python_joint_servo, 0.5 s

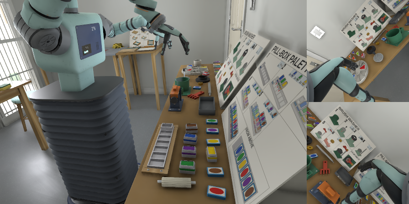R joints 136 37 -113 112 -118 66 -91, 467 2 240, 0 0 -100, 100 0 0, 81, tips 13 -10 103, 18 89 104, 3 89 105. L joints -38 71 50 131 98 -76 39, 322 454 189, 0 0 -100, -100 2 0, 81, tips 13 8 104, 18 -87 105, 3 -88 105. Torso joints 240. Base. Camera 586 -771 386, -26 87 -42, 97 24 -11
right.servo_j([2.372, 0.647, -1.977, 1.962, -2.062, 1.155, -1.590])
right.gripper.move(0.081)
right.move_thumb(0.013, -0.010, 0.103)
right.move_index(0.018, 0.089, 0.104)
right.move_middle(0.003, 0.089, 0.105)
left.servo_j([-0.667, 1.244, 0.872, 2.290, 1.709, -1.335, 0.687])
left.gripper.move(0.081)
left.move_thumb(0.013, 0.008, 0.104)
left.move_index(0.018, -0.087, 0.105)
left.move_middle(0.003, -0.088, 0.105)
torso.move(0.240)
base.move(0.000, 0.000, 0.000)

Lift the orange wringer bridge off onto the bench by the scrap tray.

right.servo_j([2.289, 0.576, -2.015, 1.991, -2.214, 1.145, -1.426])
right.gripper.move(0.044)
right.move_thumb(0.013, 0.012, 0.105)
right.move_index(0.018, 0.066, 0.106)
right.move_middle(0.003, 0.066, 0.105)
left.servo_j([-0.359, 1.587, 0.389, 2.335, 1.496, -1.072, 0.877])
left.gripper.move(0.038)
left.move_thumb(0.013, -0.015, 0.105)
left.move_index(0.018, -0.063, 0.106)
left.move_middle(0.003, -0.064, 0.105)
